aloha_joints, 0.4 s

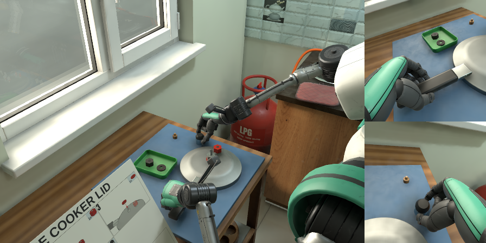R joints 105 41 -118 97 42 -49 117, 629 -136 40, 21 34 -92, 89 -46 4, 14, tips 15 26 124, 15 67 125, 7 44 66, -10 40 59, -21 40 53. L joints 14 39 -17 129 30 -71 53, 478 146 45, 9 -40 -91, -99 -13 -4, 26, tips 15 -25 124, 21 -67 126, 4 -66 125, -13 -65 121, -27 -63 109. Torso joints 228. Base. Camera -2 690 819, 54 -62 -56, -76 -64 -3
[0.237, 0.689, -0.289, 2.243, 0.527, -1.235, 0.925, 0.27, 0.015, -0.025, 0.124, 0.021, -0.067, 0.126, 0.004, -0.066, 0.125, -0.013, -0.065, 0.121, -0.027, -0.063, 0.109, 1.830, 0.718, -2.053, 1.696, 0.740, -0.855, 2.047, 0.15, 0.015, 0.026, 0.124, 0.015, 0.067, 0.125, 0.007, 0.044, 0.066, -0.010, 0.040, 0.059, -0.021, 0.040, 0.053, 0.228, 0.000, 0.000, 0.000]

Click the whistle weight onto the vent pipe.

[0.232, 0.688, -0.292, 2.240, 0.521, -1.231, 0.927, 0.12, 0.018, -0.056, 0.113, 0.021, -0.049, 0.120, 0.004, -0.060, 0.123, -0.012, -0.061, 0.121, -0.027, -0.060, 0.108, 1.948, 0.786, -2.032, 1.789, 0.882, -0.856, 1.882, 0.00, 0.016, 0.043, 0.119, 0.017, 0.052, 0.121, 0.007, 0.044, 0.063, -0.011, 0.042, 0.056, -0.021, 0.041, 0.052, 0.231, 0.000, 0.000, 0.000]
